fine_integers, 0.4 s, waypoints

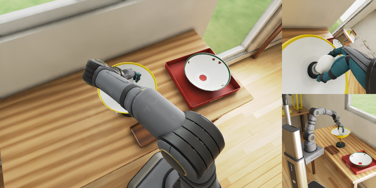R 458 -113 208, 0 0 -100, -12 -99 0, 68, tips 13 -1 104, 20 79 106, 5 80 105. Base. Camera 180 107 797, 32 -34 -88, -71 -70 1
45831,-11327,20808,-31345,1846,-4,6792,1262,-111,10444,2000,7931,10562,536,7950,10518,0,0,0

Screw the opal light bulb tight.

45666,-11229,20848,-28605,-12879,29,6816,1241,-96,10446,2000,7946,10556,542,7974,10518,-4,1,1
